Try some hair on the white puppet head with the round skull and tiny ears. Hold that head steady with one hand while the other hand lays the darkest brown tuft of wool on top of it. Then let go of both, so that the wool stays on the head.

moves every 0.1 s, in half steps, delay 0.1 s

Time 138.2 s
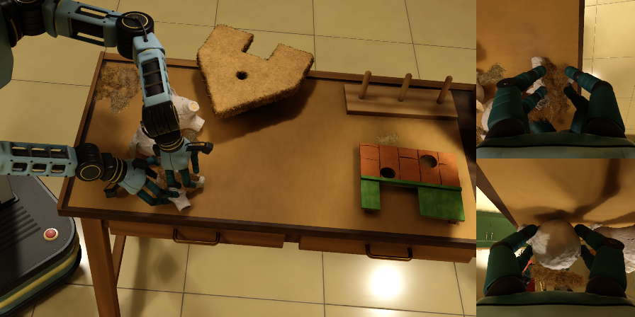C550 R474827500578559520475500597053t519466631i519535631m481544631r481458631e359770476 L486813496525597507488510401025t519520631i519479631m481479631r481521631e451763566

Ri499497500m499494500r499506500 Lt500496500i500505500m500505500r500495500
Ri499497499m499494500r499506500 Lt500496500i500505500m500505500r500495500
Ri499497499m499494500r499506500 Lt500496500i500505500m500505500r500495500
Ri499497500m499494500r499506500 Lt500496500i500505500m500505500r500494500
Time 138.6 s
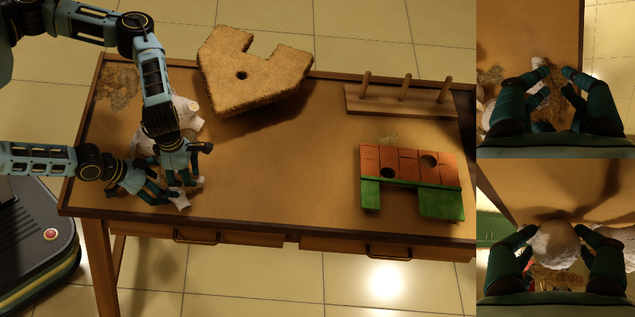C550 R474827500578559520475500597053t519466631i519535631m481544631r481458631e359770476 L486813496525597507488510401014t519515631i519485631m481485631r481516631e451763566

Ri499497500m499494500r499506500 Lt500496500i500505500m500505500r500494500
Ri499497500m499494500r499506500 Lt500496500i500505500m500506500r500494500
Ri499497500m499494500r499506500 Lt500496500i500505500m500506499r500494499
Ri499497500m499494500r499506500 Lt500496500i500505500m500506499r500493499
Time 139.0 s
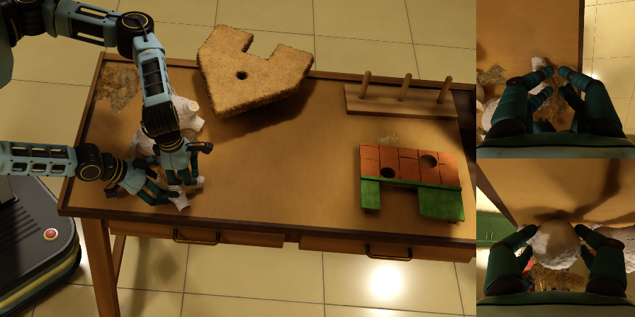C550 R474827500578559520475500597053t519466631i519535631m481544631r481458631e359770476 L486813496525597507488510401004t519510631i519490631m481489632r481511632e451763566

Ri499497500m499494500r499506500 Lt500495500i500505500m500507499r500493499
Ri499497500m499494500r499506500 Lt500495500i500505500r500493499
Ri499497500m499494500r499506500 Lt500495500i500506500m500505499r500497499
Ri499497500m499494500r499506500 Lt500494499i500507499m500502498
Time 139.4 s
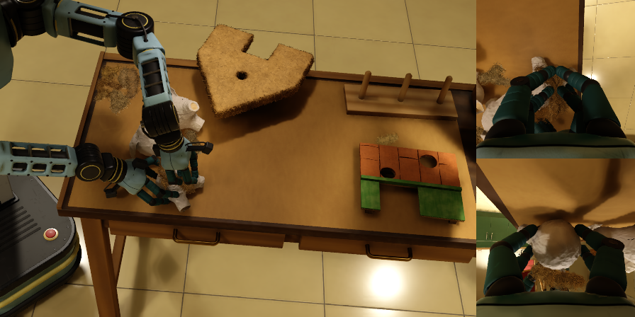C550 R474827500578559520475500597053t519466631i519535631m481544631r481458631e359770476 L486813496525597507488510401000t519507631i519493632m481490632r481510633e451763566

Ri499497500m499494500r499506500 Lt500497499i500505498m500506498r500492497
Ri499497500m499494500r499506500 Lt500489495i500517491m500519492r500480491
Ri499497500m499494500r499506500 Lt500480488i500530480m500531482r500467480
Ri499497500m499494500r499506500 Lt500473481i500540468m500541469r500458468
Ri499497499m499494500r499506500 Li500539468
Ri499497499m499494500r499506500
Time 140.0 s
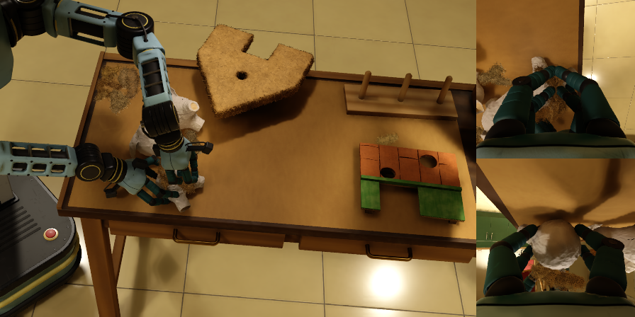C550 R474827500578559520475500597053t519466631i519535631m481544631r481458631e359770476 L486813496525597507488510401000t519504630i519495632m481492632r481508632e451763566

Ri499497500m499494500r499506500 Lt500475483
Ri499497500m499494500r499506500
Ri499497500m499494500r499506500
Ri499497500m499494500r499506500
Ri499497500m499494500r499506500
Ri499497500m499494500r499506500
Ri499497500m499494500r499506500
Ri499497500m499494500r499506500
Ri499497500m499494500r499506500
Ri499497500m499494500r499506500
Ri499497500m499494500r499506500
Ri499497500m499494500r499506500
Ri499497500m499494500r499506500
Ri499497499m499494500r499506500
Ri499497499m499494500r499506500
Ri499497500m499494500r499506500
Ri499497500m499494500r499506500
Ri499497500m499494500r499506500
Ri498497500m499494500r499506500
Ri499497500m499494500r499506500
Ri499497500m499494500r499506500
Ri499497500m499494500r499506500
Ri499497500m499494500r499506500
Ri499497500m499494500r499506500
Ri499497500m499494500r499506500
Ri499497500m499494500r499506500
Ri499497500m499494500r499506500
Ri499497500m499494500r499506500 L494498500498506499500
Ri499497499m499494500r499506500 L492496499496516500500
Ri499497499m499494500r499506500 L487494500494530500500
Ri499497500m499494500r499506500 L483492500493538502500
Ri499497500m499494500r499506500 L481492499492544504500
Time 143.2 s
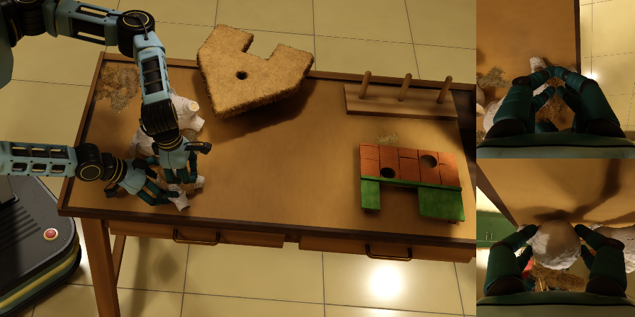C550 R474827500578559520475500597053t519466631i519535631m481544631r481458631e359770476 L485812496525597504483508402000t519504630i519495632m481492632r481508632e451763568

Ri499497500m499494500r499506500 L479494499492546505500
Ri498497500m499494500r499506500 L481496499492542505500
Ri499497500m499494500r499506500 L483498500492536504500
Ri499497500m499494500r499506500 L487498501495526502500
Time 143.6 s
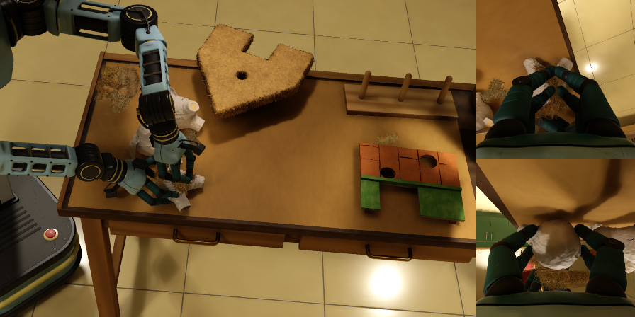C550 R474827500578559520475500597053t519466631i519535631m481544631r481458631e359770476 L482811495523597492455503411000t519504630i519495632m481492632r481508632e452764575

Ri499497500m499494500r499506500
Ri499497500m499494500r499506500
Ri499497500m499494500r499506500
Ri499497500m499494500r499506500
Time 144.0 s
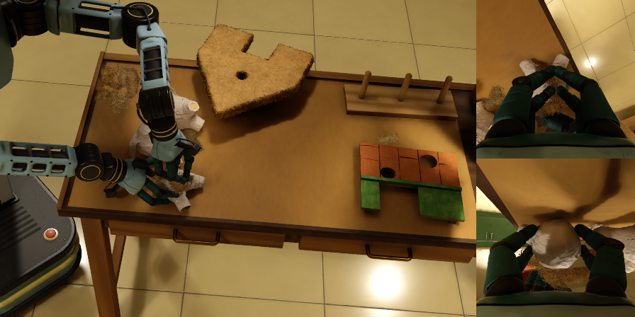C550 R474827500578559520475500597053t519466631i519535631m481544631r481458631e359770476 L481811495520597487445500416000t519504630i519495632m481492632r481508632e453764577

Ri499497500m499494500r499506500
Ri499497500m499494500r499506500
Ri499497500m499494500r499506500
Ri499497499m499494500r499506500
Ri499497499m499494500r499506500
Ri499497500m499494500r499506500
Ri499497500m499494500r499506500
Ri499497500m499494500r499506500
Ri499497500m499494500r499506500
Ri499497500m499494500r499506500
Ri499497500m499494500r499506500
Ri499497500m499494500r499506500
Ri499497500m499494500r499506500
Ri499497500m499494500r499506500
Ri499497500m499494500r499506500
Ri499497500m499494500r499506500
Ri499497500m499494500r499506500
Ri499497500m499494500r499506500
Ri499497499m499494500r499506500
Ri499497499m499494500r499506500
Ri499497500m499494500r499506500
Ri499497500m499494500r499506500
Ri499497500m499494500r499506500
Ri498497500m499494500r499506500
Ri499497500m499494500r499506500
Ri499497500m499494500r499506500
Ri499497500m499494500r499506500
Ri499497500m499494500r499506500
Ri499497500m499494500r499506500
Ri499497500m499494500r499506500
Ri499497500m499494500r499506500
Ri499497500m499494500r499506500
Ri499497500m499494500r499506500
Ri499497499m499494500r499506500
Ri499497499m499494500r499506500
Ri498497500m499494500r499506500
Ri499497500m499494500r499506500
Ri499497500m499494500r499506500
Ri498497500m499494500r499506500
Ri499497500m499494500r499506500
Ri499497500m499494500r499506500
Ri499497500m499494500r499506500
Ri499497500m499494500r499506500
Ri499497500m499494500r499506500
Ri499497500m499494500r499506500
Ri499497500m499494500r499506500
Ri499497500m499494500r499506500
Ri499497500m499494500r499506500
Ri499497499m499494500r499506500
Ri498497499m499494500r499506500
Ri498497500m499494500r499506500
Ri499497500m499494500r499506500
Ri499497500m499494500r499506500
Ri498497500m499494500r499506500
Ri498497500m499494500r499506500
Ri499497500m499494500r499506500
Ri499497500m499494500r499506500
Ri499497500m499494500r499506500
Ri499497500m499494500r499506500
Ri499497500m499494500r499506500
Ri499497500m499494500r499506500
Ri499497500m499494500r499506500
Ri499497500m499494500r499506500
Ri499497499m499494500r499506500
Ri498497499m499494500r499506500
Ri498497500m499494500r499506500
Ri499497500m499494500r499506500
Ri498497500m499494500r499506500
Ri498497500m499494500r499506500
Ri498497500m499494500r499506500
Ri499497500m499494500r499506500
Ri499497500m499494500r499506500
Ri499497500m499494500r499506500
Ri499497500m499494500r499506500
Ri499497500m499494500r499506500
Ri499497500m499494500r499506500
Ri499497500m499494500r499506500
Ri499497500m499494500r499506500
Ri499497499m499494500r499506500
Ri498497499m499494500r499506500
Ri498497500m499494500r499506500
Ri499497500m499494500r499506500
Ri498497500m499494500r499506500
Ri498497500m499494500r499506500
Ri498497500m499494500r499506500
Ri499497500m499494500r499506500
Ri499497500m499494500r499506500
Ri499497500m499494500r499506500
Ri499497500m499494500r499506500 L501500498500502500500
Ri499497500m499494500r499506500 L505500498500506500500
Ri499497500m499494500r499506500 L508500496500508500500
Ri499497500m499494500r499506500 L508498496500508500500
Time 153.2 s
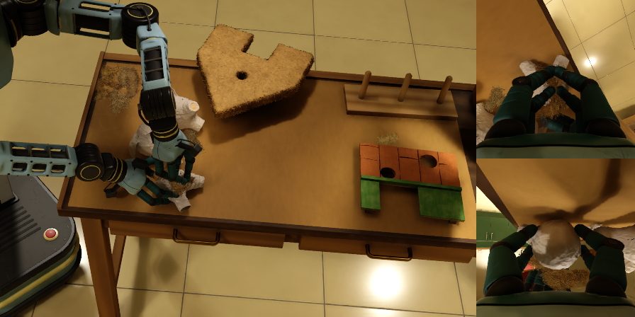C550 R474827500578559520475500597053t519466631i519535631m481544631r481458631e359770476 L481811495520597487444500417000t519504630i519495632m481492632r481508632e453764577

Ri499497500m499494500r499506500 L505498498500506500500
Ri498497499m499494500r499506500
Ri498497499m499494500r499506500
Ri498497500m499494500r499506500
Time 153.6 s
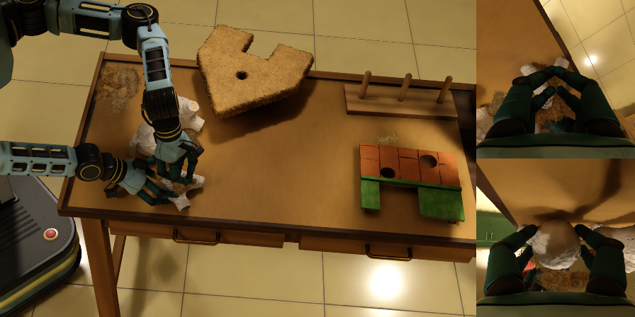C550 R474827500578559520475500597053t519466631i519535631m481544631r481458631e359770476 L483811495519597486441500419000t519504630i519495632m481492632r481508632e453764576

Ri499497500m499494500r499506500
Ri498497500m499494500r499506500
Ri498497500m499494500r499506500
Ri498497500m499494500r499506500
Ri498497500m499494500r499506500
Ri499497500m499494500r499506500
Ri499497500m499494500r499506500
Ri499497500m499494500r499506500
Ri499497500m499494500r499506500
Ri499497500m499494500r499506500
Ri499497500m499494500r499506500
Ri499497500m499494500r499506500
Ri498497499m499494500r499506500
Ri498497499m499494500r499506500
Ri498497500m499494500r499506500
Ri499497500m499494500r499506500
Ri498497500m499494500r499506500
Ri498497500m499494500r499506500
Ri498497500m499494500r499506500
Ri498497500m499494500r499506500
Ri498497500m499494500r499506500
Ri499497500m499494500r499506500
Ri499497500m499494500r499506500
Ri499497500m499494500r499506500
Ri499497500m499494500r499506500
Ri498497500m499494500r499506500
Ri498497499m499494500r499506500
Ri498497499m499494500r499506500
Ri498497500m499494500r499506500
Ri499497500m499494500r499506500
Ri498497500m499494500r499506500
Ri498497500m499494500r499506500
Ri498497500m499494500r499506500
Ri499497500m499494500r499506500
Ri499497500m499494500r499506500
Ri499497500m499494500r499506500 L496498500500504500500t500478486i500536472m500537473r500462472
Ri499497500m499494500r499506500 L494498500500512500500t500494494i500517487m500518487r500481487
Ri499497500m499494500r499506500 L494498500500514500500t500516500i500489498m500491498r500508498
Ri499497500m499494500r499506500 Lt500522501i500476499m500479499r500521499
Ri499497500m499494500r499506500 Lt500521502i500476501m500477500r500523499
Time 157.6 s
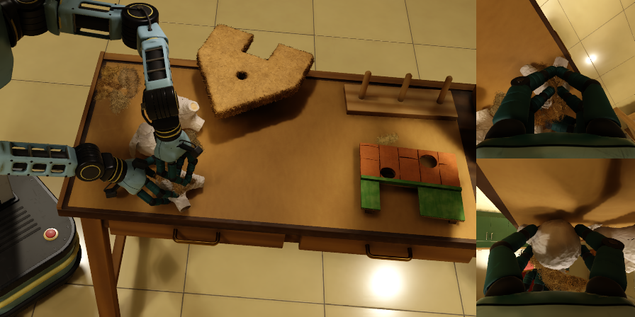C550 R474827500578559520475500597053t519466631i519535631m481544631r481458631e359770476 L482811495518597485437500422000t519507629i519495630m481491631r481509631e453764577

Ri499497500m499494500r499506500 Lt500513501m500481500r500519499
Ri499497499m499494500r499506500 Lm500493500r500507500
Ri498497499m499494500r499506500 Lm500499500r500501500
Ri498497500m499494500r499506500
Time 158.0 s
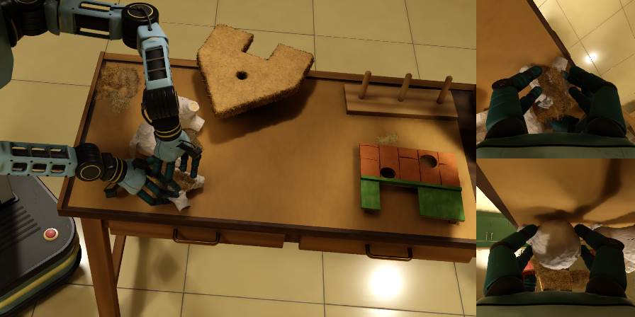C550 R474827500578559520475500597053t519466631i519535631m481544631r481458631e359770476 L482811494518597485436500423040t519528631i519472631m481469631r481531631e453764577

Ri499497500m499494500r499506500
Ri499497500m499494500r499506500 Lr500499500
Ri498497500m499494500r499506500
Ri498497500m499494500r499506500
Ri499497500m499494500r499506500
Ri499497500m499494500r499506500 Lt500504500i500496500m500497500r500503500
Ri499497500m499494500r499506500 L499498502
Ri499497500m499494500r499506500 Li500497500
Ri499497500m499494500r499506500
Ri499497500m499494500r499506500
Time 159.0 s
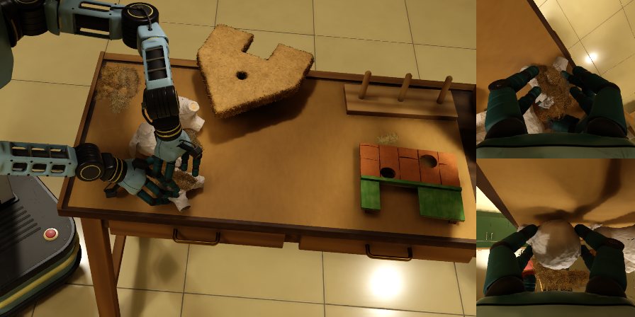C550 R474827500578559520475500597053t519466631i519535631m481544631r481458631e359770476 L482811495518597485436500423048t519532631i519468631m481468631r481532631e453764577

Ri499497500m499494500r499506500
Ri499497500m499494500r499506500
Ri499497499m499494500r499506500
Ri498497499m499494500r499506500
Ri498497500m499494500r499506500
Ri499497500m499494500r499506500
Ri499497500m499494500r499506500
Ri498497500m499494500r499506500
Ri498497500m499494500r499506500
Ri499497500m499494500r499506500
Ri499497500m499494500r499506500
Ri499497500m499494500r499506500
Ri499497500m499494500r499506500
Ri499497500m499494500r499506500
Ri499497500m499494500r499506500
Ri499497500m499494500r499506500
Ri499497499m499494500r499506500
Ri498497499m499494500r499506500
Ri498497500m499494500r499506500
Ri499497500m499494500r499506500
Ri499497500m499494500r499506500 L499498504501490498500t500502500i500498500m500498500r500502500
Ri498497500m499494500r499506500 L505498508506464496500
Ri499497500m499494500r499506500 L510498512509438493500t500501500
Ri499497500m499494500r499506500 L514500514513418494500
Ri499497500m499494500r499506500 L512502513515412495500
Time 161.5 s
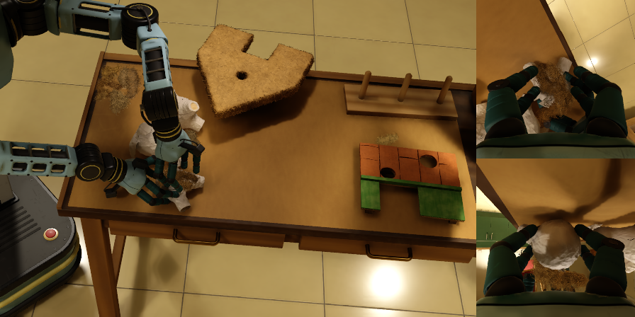C550 R474827500578559520475500597053t519466631i519535631m481544631r481458631e359770476 L483811496522597490450503414051t519534631i519466631m481466631r481534631e452764575

Ri499497500m499494500r499506500 L511506511515414495500
Ri499497500m499494500r499506500 L507506509512432496500
Ri499497500m499494500r499506500 L502504505508458496500
Ri499497500m499494500r499506500
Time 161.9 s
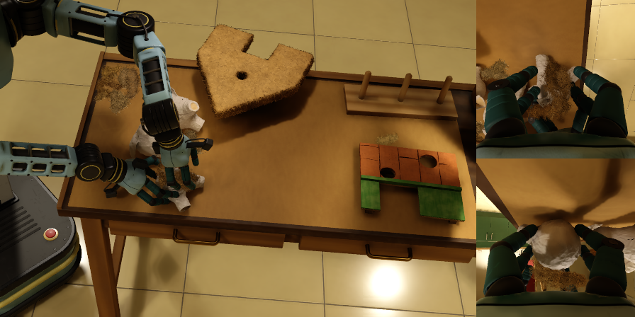C550 R474827500578559520475500597053t519466631i519535631m481544631r481458631e359770476 L486812498524597510497511401051t519534631i519466631m481466631r481534631e451763566

Ri499497500m499494500r499506500
Ri499497500m499494500r499506500
Ri499497499m499494500r499506500
Ri498497499m499494500r499506500 L498498499502498501500t500495500i500505500m500505500r500495500
Ri498497500m499494500r499506500 L501500496502490501500
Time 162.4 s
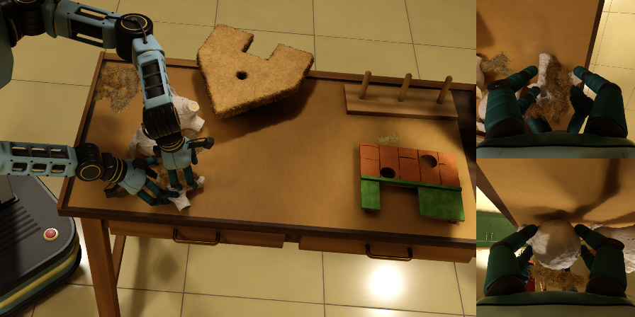C550 R474827500578559520475500597053t519466631i519535631m481544631r481458631e359770476 L486812499524596514505513401051t519534631i519466631m481466631r481534631e450763564

Ri499497500m499494500r499506500 L504500495504486500500t500495500i500505500
Ri499497500m499494500r499506500 L501500496503488499500t500495500i500505500m500505500r500495500
Ri499497500m499494500r499506500 Lt500495500i500505500m500505500r500495500
Ri499497500m499494500r499506500 Lt500494500i500505500r500495500
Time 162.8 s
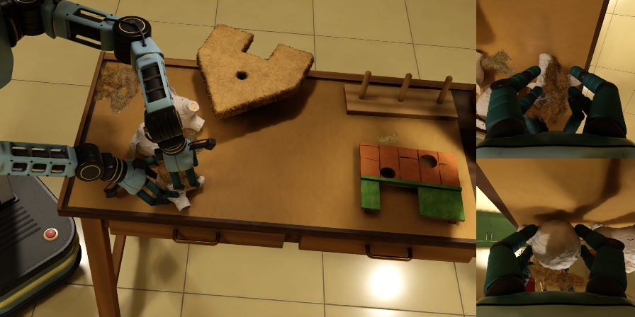C550 R474827500578559520475500597053t519466631i519535631m481544631r481458631e359770476 L487813498523596517511515402041t519528631i519471631m481471631r481529631e449763561

Ri499497500m499494500r499506500 Lt500494500i500505500m500505500r500495500
Ri499497500m499494500r499506500 Lt500494500i500505500m500505500r500495500
Ri499497500m499494500r499506500 Lt500494500i500505500r500495500
Ri499497500m499494500r499506500 Lt500494500i500505500m500505500r500495500
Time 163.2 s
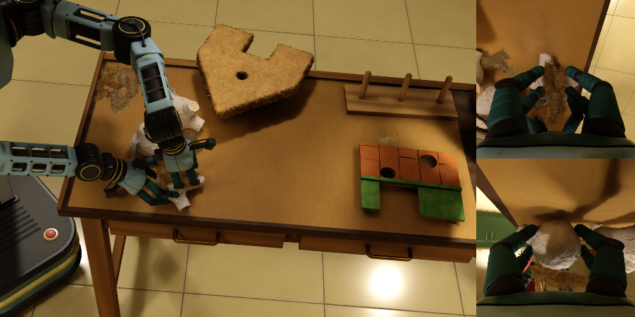C550 R474827500578559520475500597053t519466631i519535631m481544631r481458631e359770476 L487813498523596517512515402028t519521631i519477631m481476631r481523631e449763561

Ri499497500m499494500r499506500 Lt500494500i500505500m500504500r500495500
Ri499497500m499494500r499506500 Lt500494500i500505500m500505500r500495500
Ri499497500m499494500r499506500 Lt500494500i500505500m500505500r500495500
Ri499497499m499494500r499506500 Lt500494500i500505500r500495500
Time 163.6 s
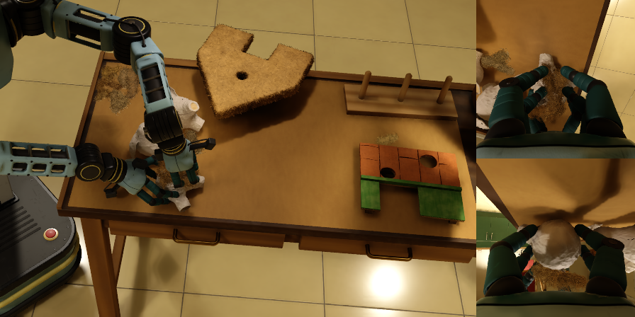C550 R474827500578559520475500597053t519466631i519535631m481544631r481458631e359770476 L487813498523596517512515402015t519514631i519483631m481481631r481518631e449763561

Ri499497499m499494500r499506500 Lt500494500i500505500m500505500r500495500
Ri499497500m499494500r499506500 Lt500494500i500505500m500505500r500495500
Ri499497500m499494500r499506500 Lt500494500i500505500m500505500r500495500
Ri499497500m499494500r499506500 Lt500494500i500505500m500505500r500495500
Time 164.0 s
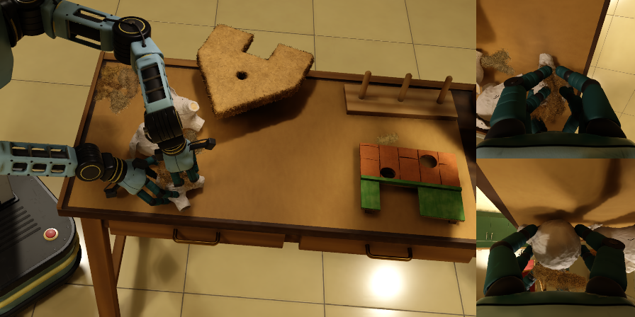C550 R474827500578559520475500597053t519466631i519535631m481544631r481458631e359770476 L487813498523596517512515402002t519506631i519488631m481485631r481513631e449763561

Ri499497500m499494500r499506500 Li500505500m500505500r500494500
Ri499497500m499494500r499506500 Li500506500m500506500r500494500
Ri499497500m499494500r499506500 Lt500497499i500507499m500506500r500493499
Ri499497500m499494500r499506500 Li500508498m500507499r500493499
